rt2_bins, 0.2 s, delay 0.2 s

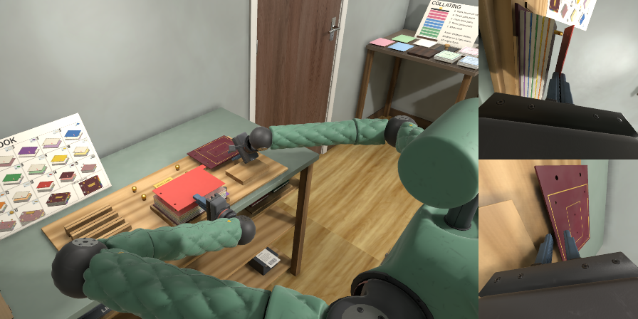R 940 -286 855, 73 0 -68, 68 0 73, 22. L 784 23 895, 100 0 -1, 1 0 100, 1. Base. Camera -32 616 1733, 60 -57 -56, -70 -72 -1

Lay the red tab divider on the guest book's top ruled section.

0 128 128 128 128 128 128 203 127 128 128 128 126 128 255 128 128 128
